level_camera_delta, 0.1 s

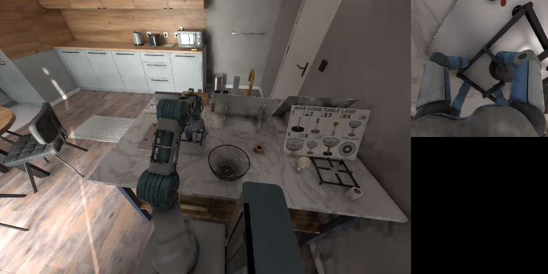R -59 661 706, 0 100 0, 13 0 99, 83, tips 0 -43 156, 58 0 157, 0 59 157, -44 0 157. Base. Head -83 43. Camera 1565, 0 68 73, 100 0 0

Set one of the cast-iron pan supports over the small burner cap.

R500500500500500500485t500509498i482498498m497482498r518498495 B500500500 E501500
